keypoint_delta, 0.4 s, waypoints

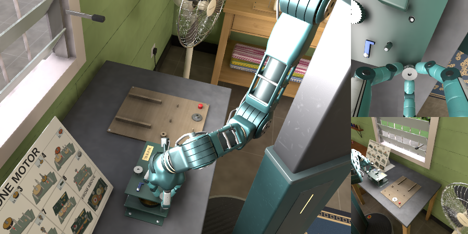R 41 798 504, 0 100 0, 90 -1 -43, 25, tips 0 -21 152, 18 10 153, -18 10 152. Base. Camera 892, 6 70 71, 100 -9 0

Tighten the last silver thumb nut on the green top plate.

R500499501503501466496501535t500502500i497498499m502498500 B500500500
